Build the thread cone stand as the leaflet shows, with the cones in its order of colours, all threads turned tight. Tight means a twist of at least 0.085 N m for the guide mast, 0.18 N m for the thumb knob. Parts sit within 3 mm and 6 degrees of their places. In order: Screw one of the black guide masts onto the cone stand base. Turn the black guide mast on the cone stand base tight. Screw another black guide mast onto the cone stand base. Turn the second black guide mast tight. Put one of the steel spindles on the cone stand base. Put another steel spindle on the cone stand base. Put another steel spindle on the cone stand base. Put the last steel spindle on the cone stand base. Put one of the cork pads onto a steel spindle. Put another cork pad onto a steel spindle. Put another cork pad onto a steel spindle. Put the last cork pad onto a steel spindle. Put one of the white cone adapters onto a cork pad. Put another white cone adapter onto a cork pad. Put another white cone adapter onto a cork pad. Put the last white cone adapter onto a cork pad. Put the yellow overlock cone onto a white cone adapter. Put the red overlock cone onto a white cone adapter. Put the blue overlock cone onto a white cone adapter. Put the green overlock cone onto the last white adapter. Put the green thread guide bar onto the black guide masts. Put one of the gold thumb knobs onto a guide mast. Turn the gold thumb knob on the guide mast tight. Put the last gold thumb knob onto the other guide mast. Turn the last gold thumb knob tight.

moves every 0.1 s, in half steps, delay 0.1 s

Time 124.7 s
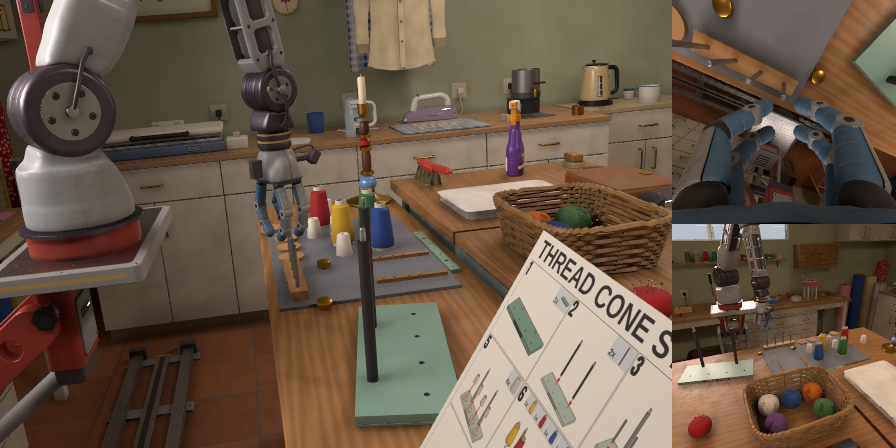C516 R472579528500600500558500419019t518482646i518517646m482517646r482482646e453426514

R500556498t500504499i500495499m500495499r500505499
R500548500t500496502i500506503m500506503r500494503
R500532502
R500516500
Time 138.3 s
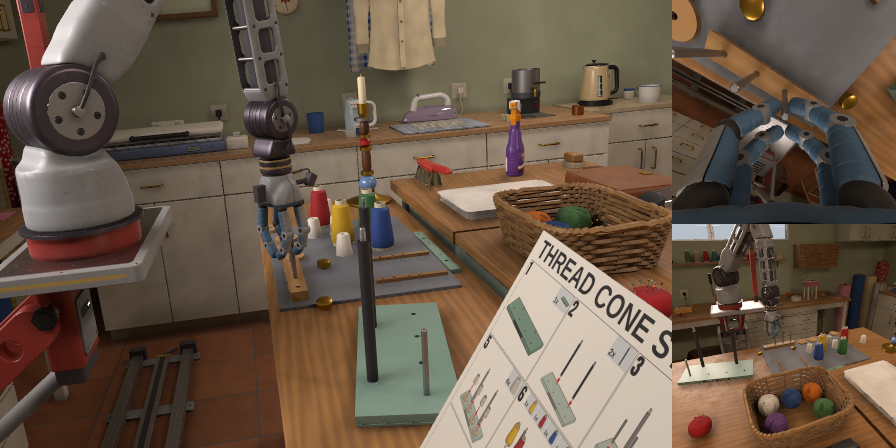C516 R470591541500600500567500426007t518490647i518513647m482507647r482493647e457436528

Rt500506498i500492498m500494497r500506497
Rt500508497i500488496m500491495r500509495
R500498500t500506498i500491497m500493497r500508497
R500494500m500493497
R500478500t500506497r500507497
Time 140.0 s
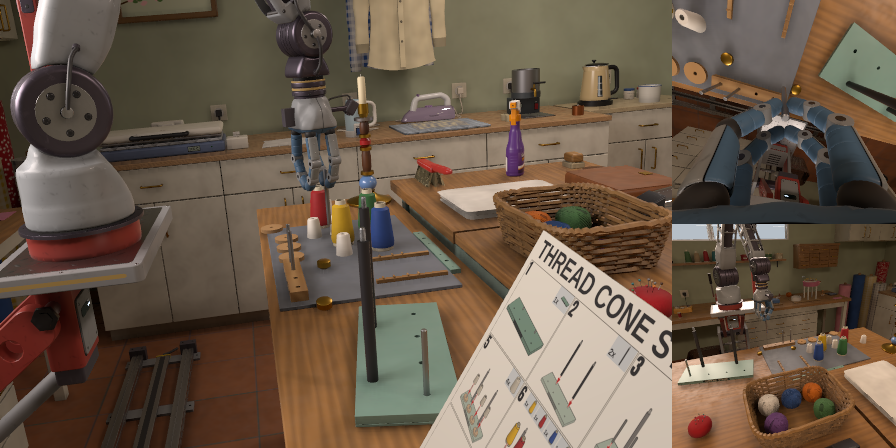C516 R495557525499600501537501407003t518492646i518511646m482506646r482494646e447419499

R611518423498548499500
R601520419500550498500
R590522416500550498500
R572524410500548498500
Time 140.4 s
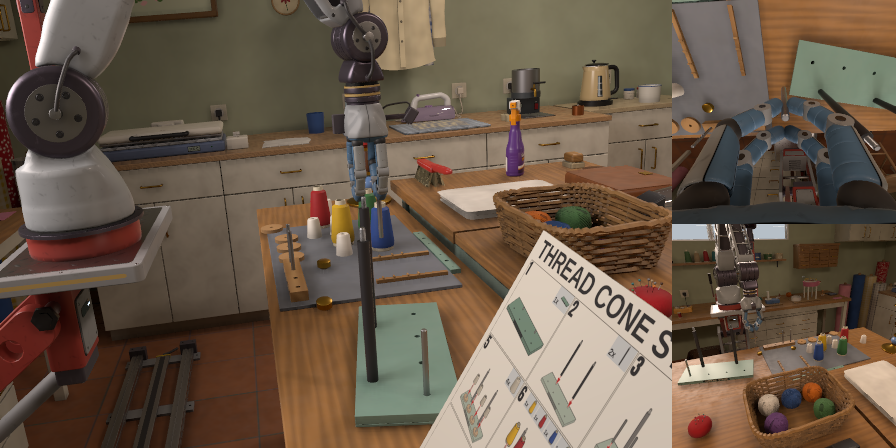C516 R516561509499600500504500400003t518492646i518511646m482506646r482494646e461425493

R552526404500548500500
R530530396500548500500
R510534390500548498500
R492540385498548499500
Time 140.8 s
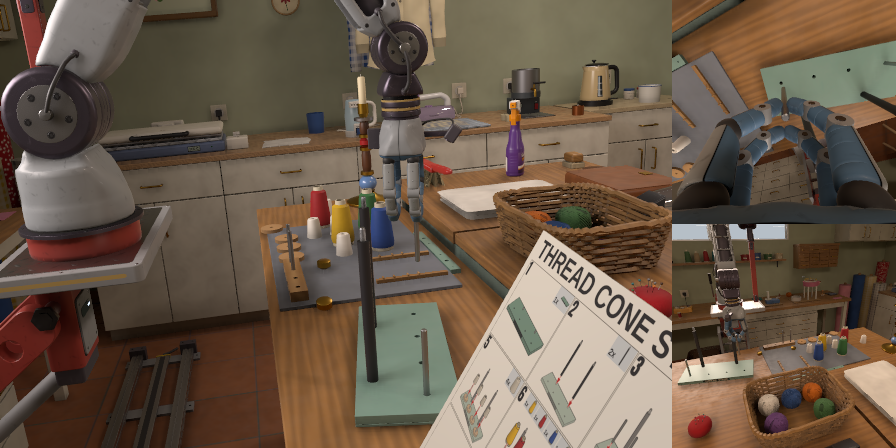C516 R526567489499600501470501404003t518492646i518511646m482506646r482494646e469430483

R479542382498548499500
R474546389498544500500
R473552408500536500500
R482554435500526500500
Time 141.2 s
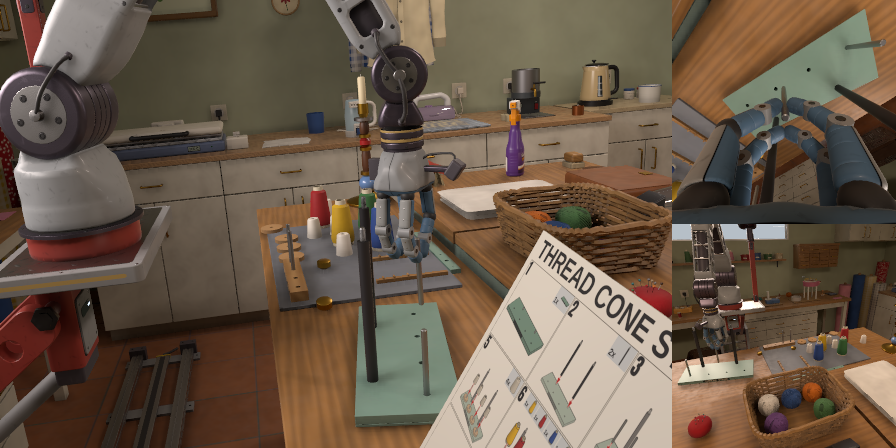C516 R522576467500600500442500419003t518492646i518511646m482506646r482494646e473433470

R486550462500514500500
R494538485498506500500
R499522496
R500510500
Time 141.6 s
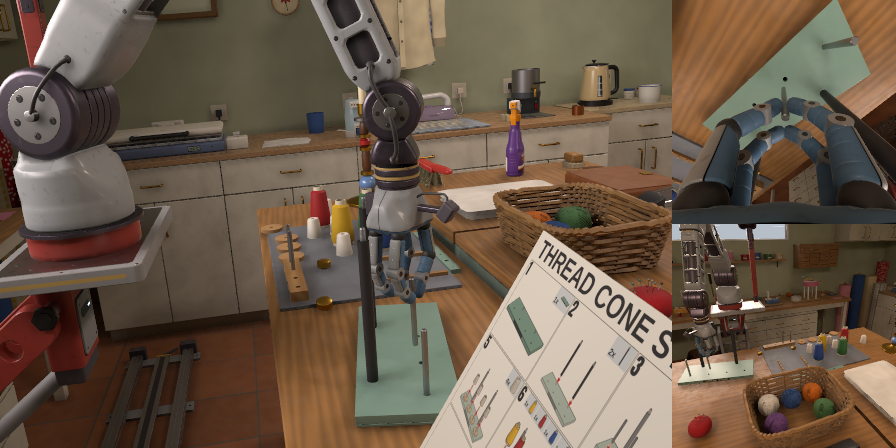C516 R519585460499600500434500425003t518492646i518511646m482506646r482494646e478438467

hold
R500500500
hold
hold
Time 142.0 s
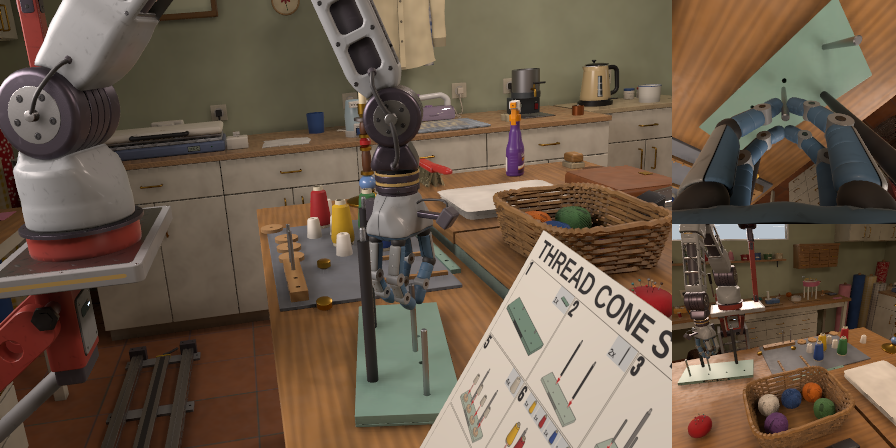C516 R520585460499600500434500425003t518492646i518511646m482506646r482494646e478438467

hold
R501502498
R505504495
R508510490
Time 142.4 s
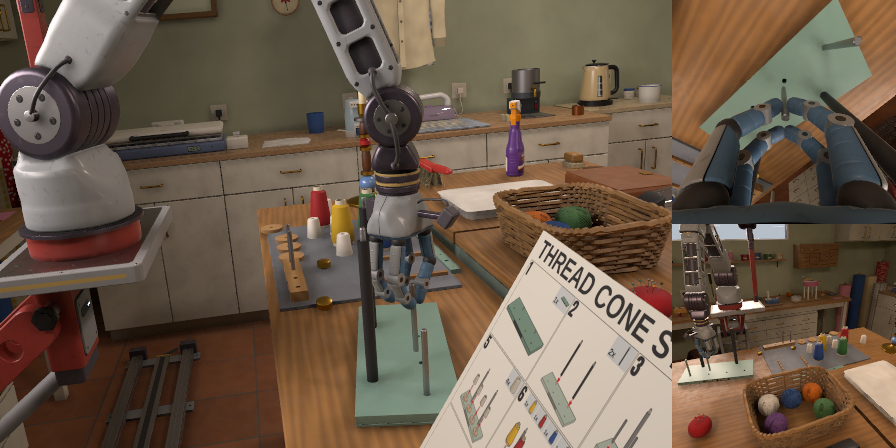C516 R520586459499600500434500425003t518492646i518511646m482506646r482494646e478439466

R510512489
R508514492
R503512497
R500510500
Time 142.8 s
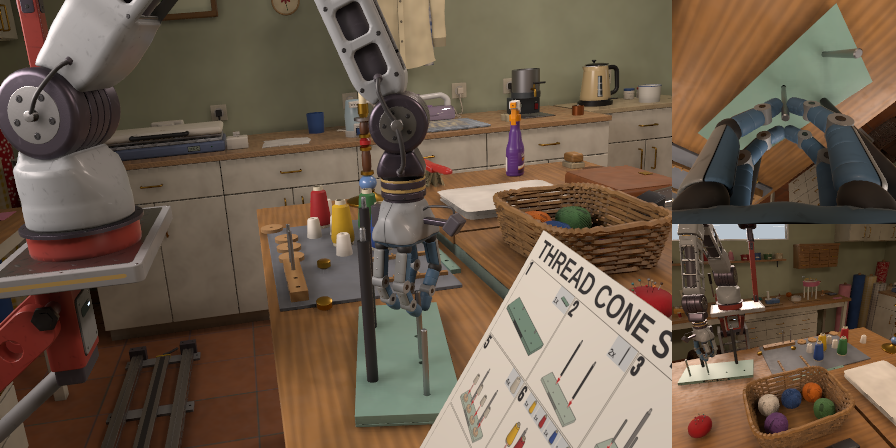C516 R521588458499600500434500425003t518492646i518511646m482506646r482494646e480441465

R499508502500500498500
R499506502
R498506500
Rt500506497i500490495m500492496
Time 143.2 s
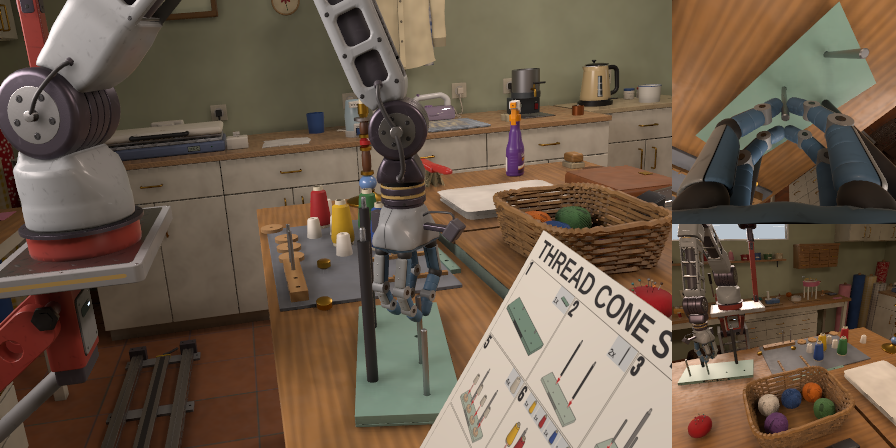C516 R521590458500600500434500425003t518492646i518511646m482506646r482494646e481442465

hold
hold
hold
R500504502
R500508502
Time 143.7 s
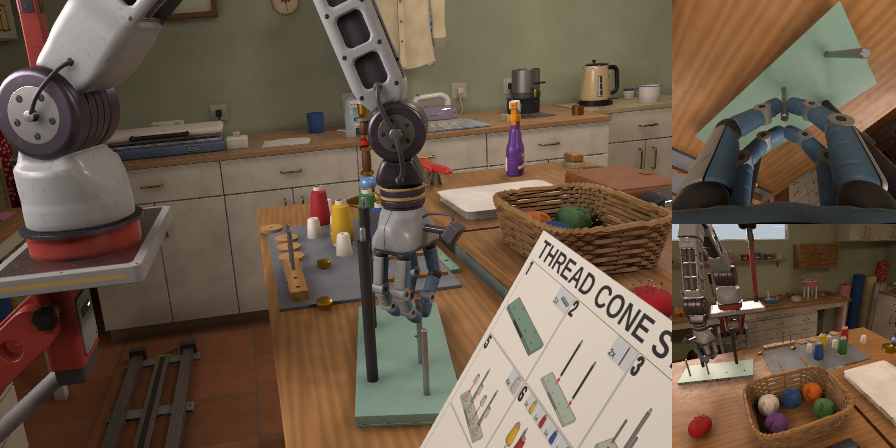C516 R521590458500600500434500425003t518492646i518510646m482506646r482494646e481442465

R499510502
R498506500
hold
hold
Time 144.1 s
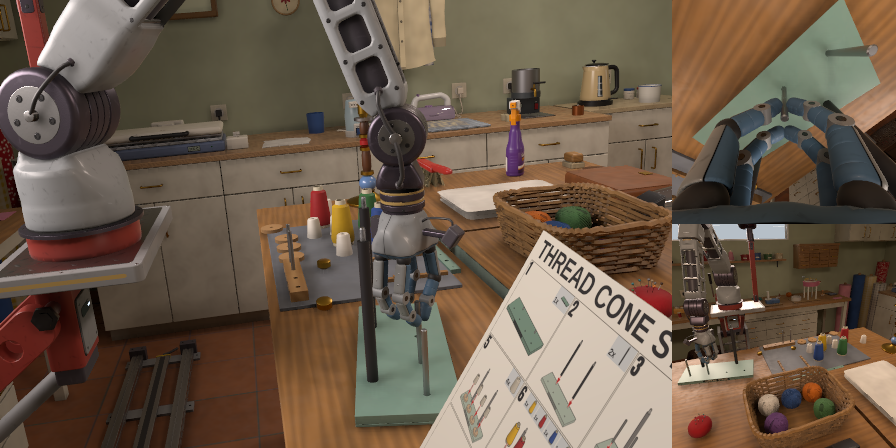C516 R521592458500600500434500425003t518492646i518510646m482506646r482494646e482443465

hold
R500502500t500503499i500495498m500496498r500504498
Rt500499500i500499500m500499500r500501500
Ri500501500m500501500r500499500
hold
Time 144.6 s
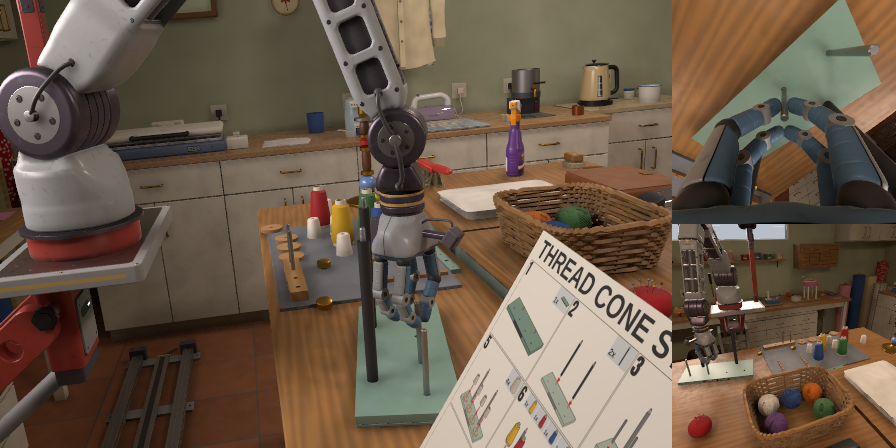C516 R521592458500600500434500425006t518490646i518511646m482507646r482493646e482443465

R502496500t500500499i500501500m500501500r500499500
R502488500t500499500i500501500m500501500r500499500
R500466500t500495500i500505500m500505500r500495500
R498442500t500494500i500506500m500508500r500492500
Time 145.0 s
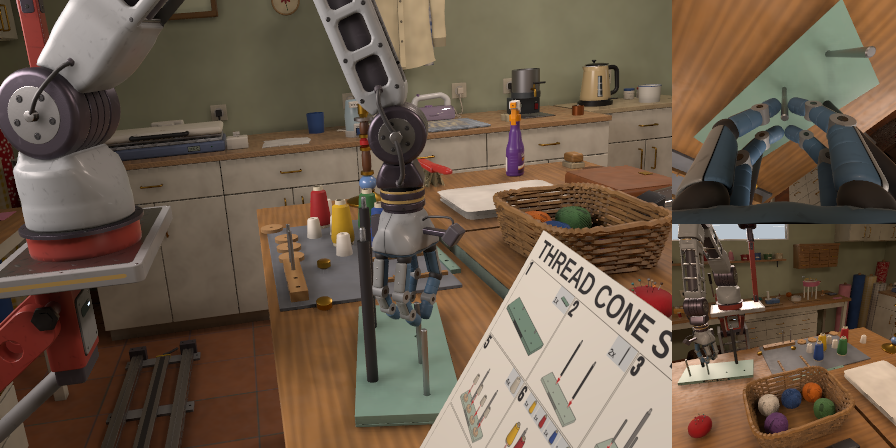C516 R521589458500600500434500425009t518488646i518513646m482509646r482491646e480441465

R499410502t500495500i500504500m500508500
R497388505500498502500
R493378512500496502500r500497500
R486384520500492500500
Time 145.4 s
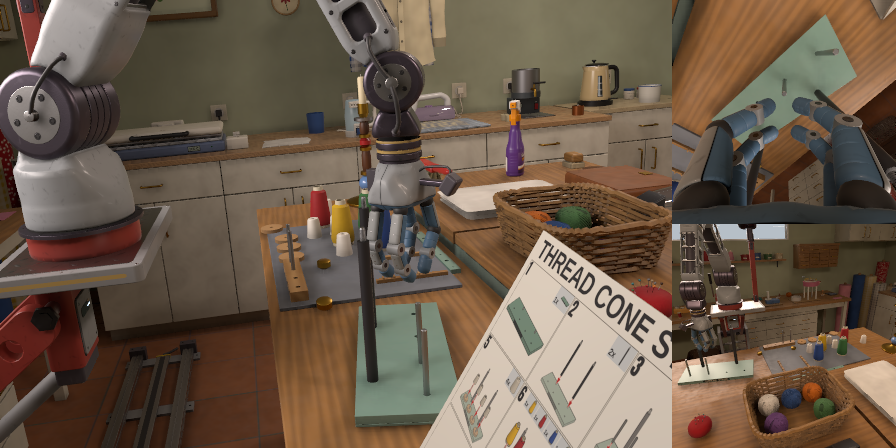C516 R521569459500600500435500424018t518483646i518517646m482516646r482484646e467428468

R478400534500486500500
R469416549500480500500
R459436568500472502500
R449452583500466502500
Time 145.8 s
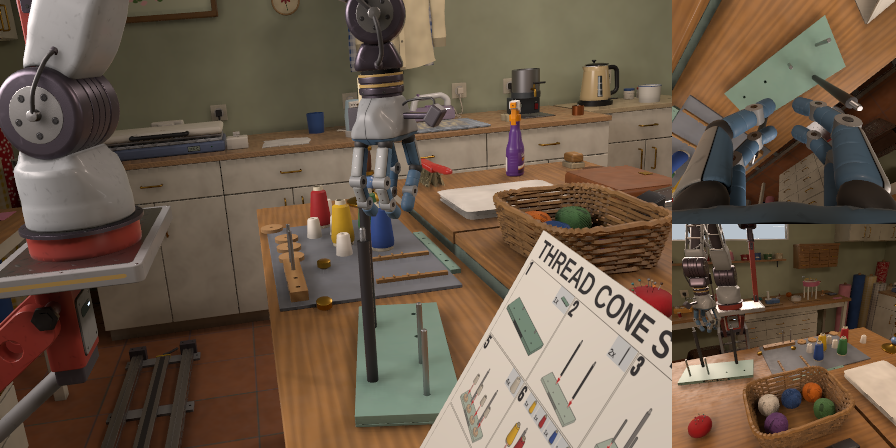C516 R515551469501600500446500416018t518483646i518517646m482517646r482483646e451418475

R440470599500460502500
R435482609500456500500
R432494614500452500500
R432504616502452501500
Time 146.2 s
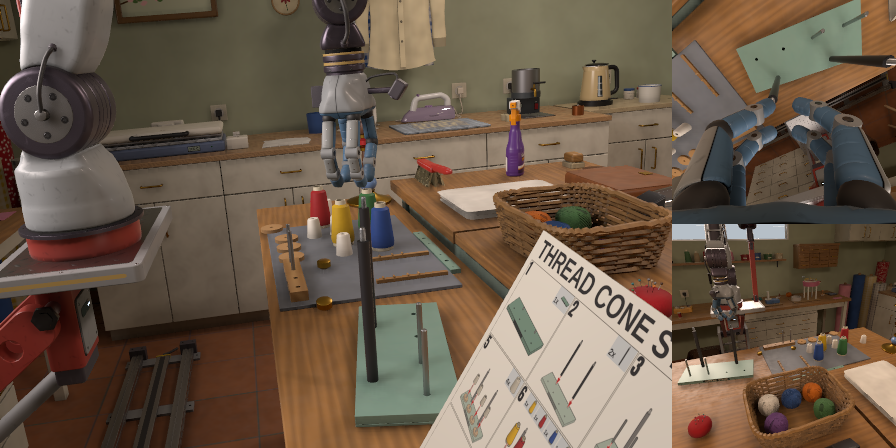C516 R500546492501600499478499403018t518483646i518517646m482517646r482483646e439413483

R435516617502452501500
R435524617502452501500
R437534617500450500500
R440542616500452500500
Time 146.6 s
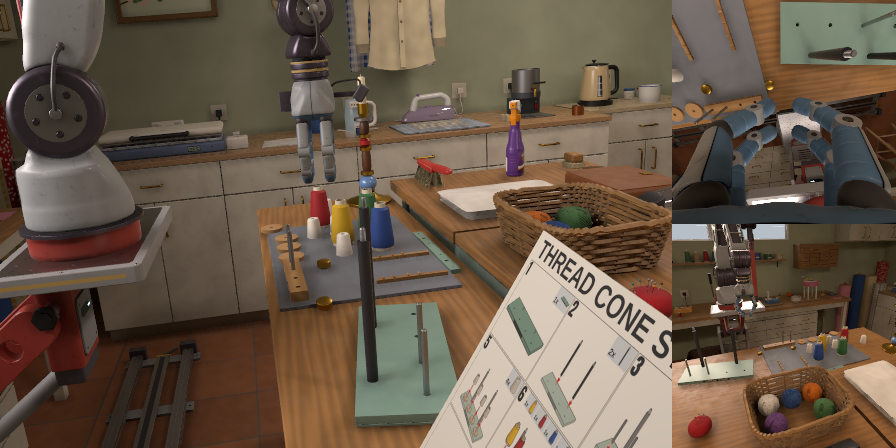C516 R488550513500600499507499400018t518483646i518517646m482517646r482483646e435413492

R442550615502452501500
R442556615502452501500
R444560613502452501500
R445562611502452501500
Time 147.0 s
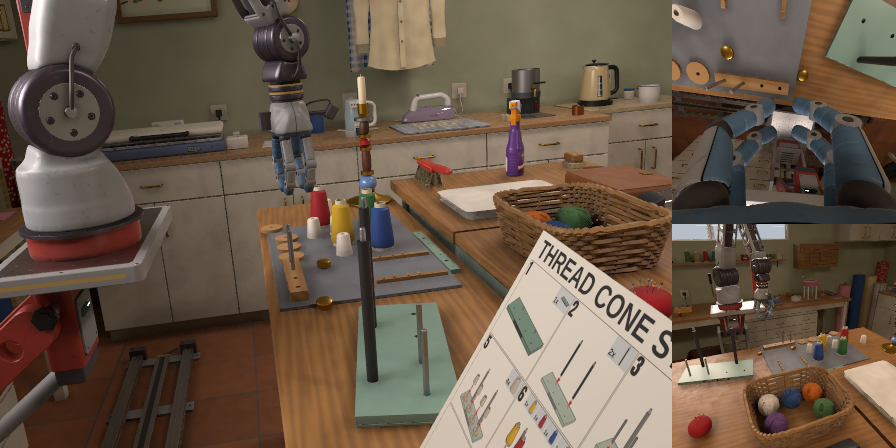C516 R477561535500600499540499408018t518483646i518517646m482517646r482483646e439417506

R453564598502458501500
R461564582502466500500
R476558553502478500500
R489548530502488500500
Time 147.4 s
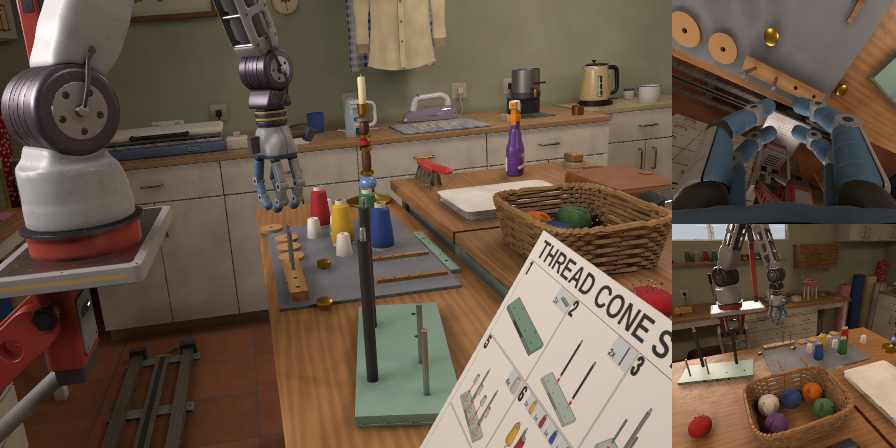C516 R468573552500600499561499421018t518483646i518517646m482517646r482483646e442424522

R497532511
R499516504
R500506500
hold
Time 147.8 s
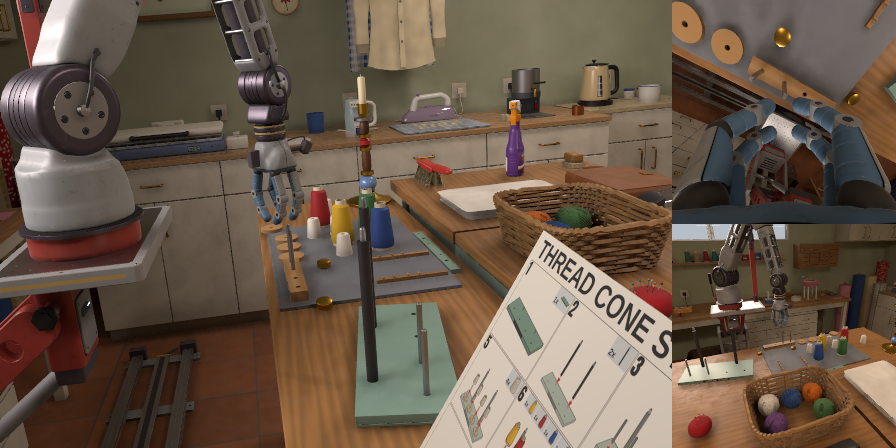C516 R468577553500600500562500422018t518483646i518517646m482517646r482483646e444427526

hold
hold
R500504498
R500512498
R500534498
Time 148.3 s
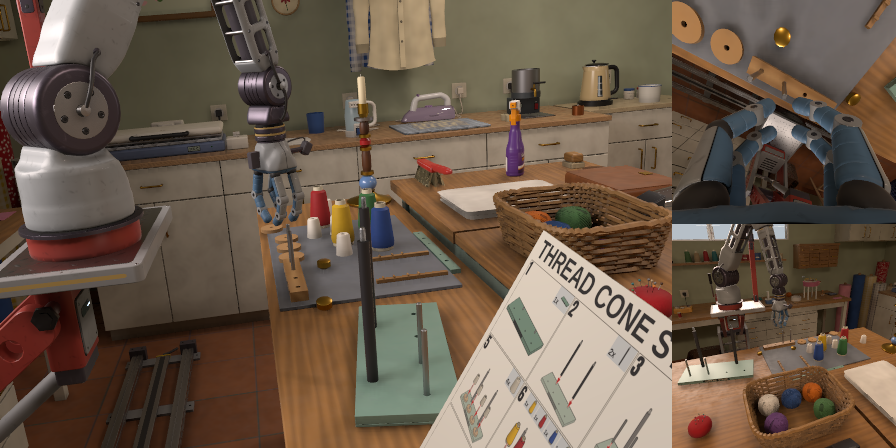C516 R468579553500600500562500422018t518483646i518517646m482517646r482483646e445428526

R500552500
R500558500
R500548500
R500532500
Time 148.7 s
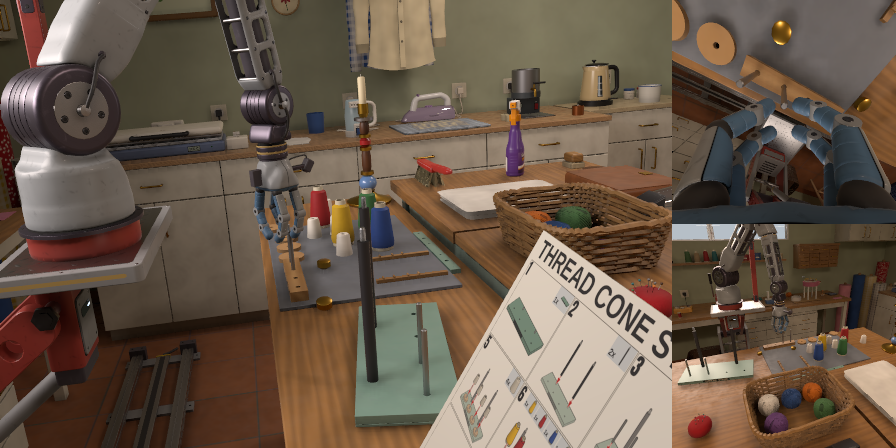C516 R468589553500600500562500422018t518483646i518517646m482517646r482483646e451435533

R502516500
R502506500
R500502500
hold
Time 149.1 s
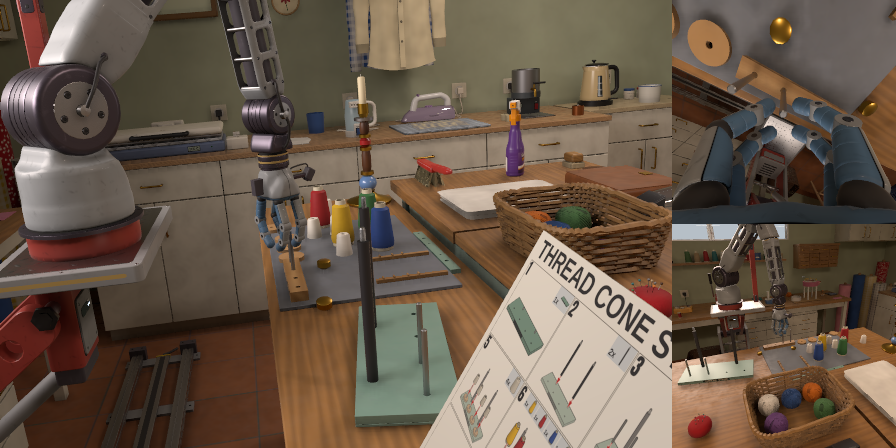C516 R468591553500600500562500422018t518483646i518517646m482517646r482483646e452437534

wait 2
Rt500502500i500497500m500498500r500502500
Rt500504500i500496500m500496500r500504500
Ri500496500
Rt500504500i500496500m500496500r500504500
Rt500504500i500496500m500496500r500504500
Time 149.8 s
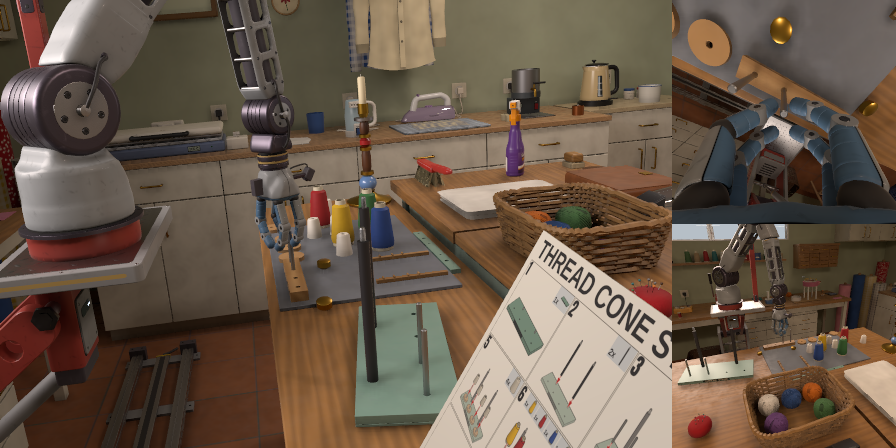C516 R468591553500600500562500422010t518488646i518513646m482513646r482487646e452437534

Rt500504500i500496500
Rt500504500i500496500m500496500r500504500
Rt500499500i500501500m500496500r500504500
Rm500496501
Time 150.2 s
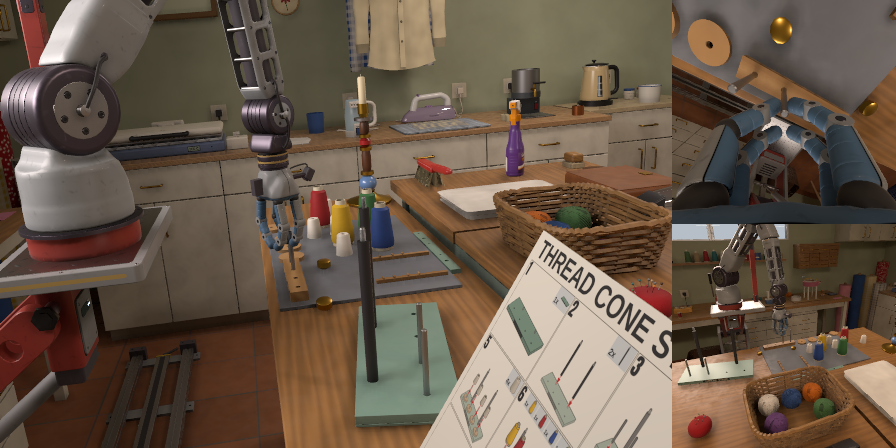C516 R468591553500600500562500422007t518489647i518512647m482508646r482492646e452436534

Rm500496501r500504501
Rt500501500i500498500m500499500r500501500
Rt500505498i500492497m500495496r500505497
Rt500501500i500499500m500497499r500503499
Rt500501499i500498499m500496499r500503499
Rt500505498i500493497m500492497r500508497
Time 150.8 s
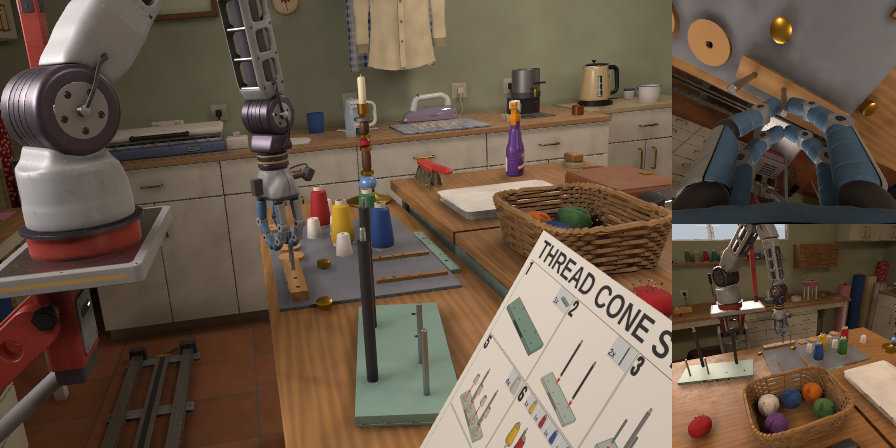C516 R468591553500600500562500422006t518490646i518511647m482507647r482493646e452437534

Rt500507497i500490496m500489495r500511495
R500498500
R500494500
R500476500
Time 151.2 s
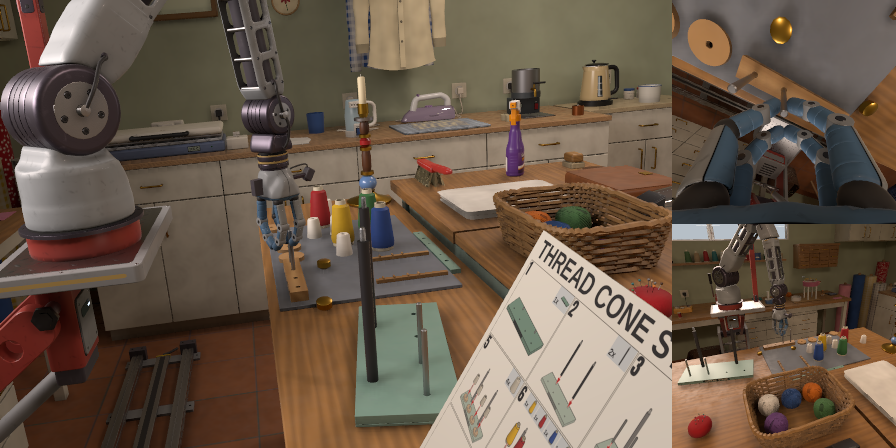C516 R468591553500600500562500422004t518491646i518510646m482506646r482494646e452436534

R500452500
R502422500
R503396495
R507378488
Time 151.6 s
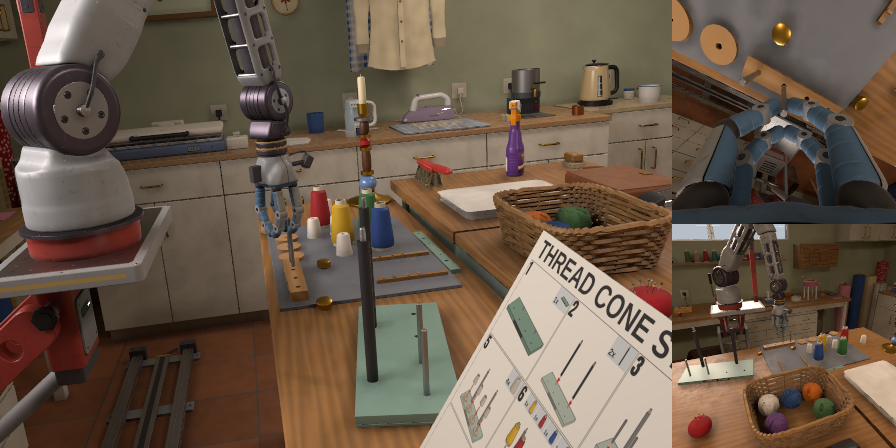C516 R468579553501600500562500422004t518491646i518510646m482506646r482494646e444426525

R513376478
R522384466
R532394449
R545406431
